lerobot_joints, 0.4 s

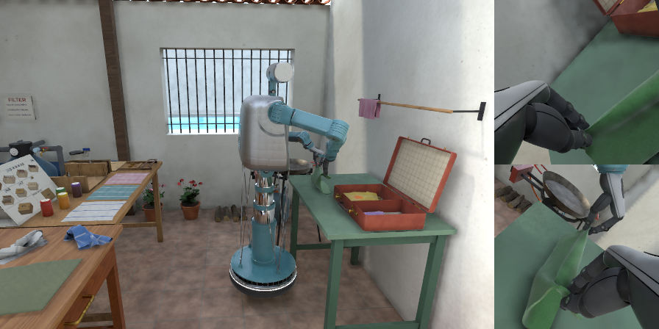R joints 81 39 -115 110 63 -27 6, 374 -71 127, 0 0 -100, 26 97 0, 0, tips 18 37 125, 21 53 126, 7 51 126. L joints 31 40 -63 123 7 -79 63, 396 135 127, 4 0 -100, -99 11 -3, 0, tips 16 -37 126, 22 -52 126, 5 -51 126. Torso joints 400. Base. Camera -273 -1755 682, 9 96 -27, 100 -9 0
{"right_j1.pos": 81.3, "right_j2.pos": 39.1, "right_j3.pos": -114.7, "right_j4.pos": 109.9, "right_j5.pos": 63.5, "right_j6.pos": -26.6, "right_j7.pos": 6.4, "right_grip.pos": 0, "right_thumb_x.pos": 18.1, "right_thumb_y.pos": 37.4, "right_thumb_z.pos": 125.4, "right_index_x.pos": 20.9, "right_index_y.pos": 52.5, "right_index_z.pos": 125.9, "right_middle_x.pos": 7.5, "right_middle_y.pos": 50.5, "right_middle_z.pos": 126.4, "left_j1.pos": 30.6, "left_j2.pos": 39.6, "left_j3.pos": -62.9, "left_j4.pos": 123.3, "left_j5.pos": 7.2, "left_j6.pos": -79.1, "left_j7.pos": 63.3, "left_grip.pos": 0, "left_thumb_x.pos": 16.1, "left_thumb_y.pos": -37.3, "left_thumb_z.pos": 125.7, "left_index_x.pos": 22.4, "left_index_y.pos": -51.9, "left_index_z.pos": 125.9, "left_middle_x.pos": 5.2, "left_middle_y.pos": -51.3, "left_middle_z.pos": 125.6, "t1.pos": 400.5, "forward.pos": 0.0, "left.pos": 0.0, "turn_left.pos": 0.0}

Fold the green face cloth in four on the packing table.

{"right_j1.pos": 88.0, "right_j2.pos": 40.8, "right_j3.pos": -112.7, "right_j4.pos": 114.9, "right_j5.pos": 70.6, "right_j6.pos": -31.2, "right_j7.pos": 5.5, "right_grip.pos": 0, "right_thumb_x.pos": 18.3, "right_thumb_y.pos": 69.6, "right_thumb_z.pos": 110.8, "right_index_x.pos": 19.5, "right_index_y.pos": 33.5, "right_index_z.pos": 116.7, "right_middle_x.pos": 4.6, "right_middle_y.pos": 38.9, "right_middle_z.pos": 120.3, "left_j1.pos": 33.9, "left_j2.pos": 39.0, "left_j3.pos": -58.4, "left_j4.pos": 131.0, "left_j5.pos": 13.9, "left_j6.pos": -91.8, "left_j7.pos": 63.7, "left_grip.pos": 0, "left_thumb_x.pos": 18.7, "left_thumb_y.pos": -70.1, "left_thumb_z.pos": 111.0, "left_index_x.pos": 18.8, "left_index_y.pos": -32.3, "left_index_z.pos": 116.4, "left_middle_x.pos": 5.1, "left_middle_y.pos": -40.9, "left_middle_z.pos": 120.1, "t1.pos": 400.5, "forward.pos": 0.0, "left.pos": -0.1, "turn_left.pos": 0.0}
